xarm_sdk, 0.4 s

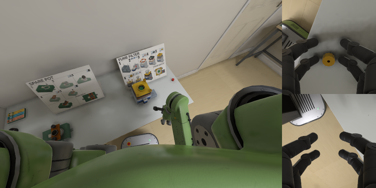R 236 -193 184, 0 0 -100, 95 -32 0, 37, tips 18 -27 146, 18 26 147, -18 26 146, -18 -26 146. L 133 517 15, 0 0 -100, 77 64 0, 37, tips 19 26 146, 18 -26 147, -18 -26 147, -18 26 147. Base. Camera 92 -10 858, 44 -7 -89, -17 -99 0
right.set_servo_cartesian([236.0, -192.8, 184.3, 179.7, 0.0, 71.1])
right.set_gripper_position(249)
right.move_thumb(18.1, -26.6, 146.0)
right.move_index(18.4, 26.3, 146.5)
right.move_middle(-18.4, 25.9, 146.3)
right.move_ring(-18.4, -25.9, 146.4)
left.set_servo_cartesian([132.8, 517.1, 14.9, -179.8, 0.1, 130.0])
left.set_gripper_position(247)
left.move_thumb(18.7, 26.3, 146.4)
left.move_index(18.4, -26.4, 146.6)
left.move_middle(-18.4, -26.3, 146.7)
left.move_ring(-18.4, 26.2, 146.6)
base.move(0.0, 0.0, 0.0)

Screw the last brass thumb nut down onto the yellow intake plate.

right.set_servo_cartesian([236.1, -192.7, 184.3, 179.8, 0.0, 71.1])
right.set_gripper_position(251)
right.move_thumb(17.9, -27.5, 146.8)
right.move_index(18.4, 26.4, 146.6)
right.move_middle(-18.4, 25.2, 146.4)
right.move_ring(-18.4, -25.3, 146.5)
left.set_servo_cartesian([132.8, 517.0, 14.4, -179.8, 0.1, 130.0])
left.set_gripper_position(154)
left.move_thumb(18.7, 18.8, 146.4)
left.move_index(18.4, -19.4, 146.6)
left.move_middle(-18.4, -19.5, 146.7)
left.move_ring(-18.4, 19.5, 146.6)
base.move(0.2, 0.0, 0.0)
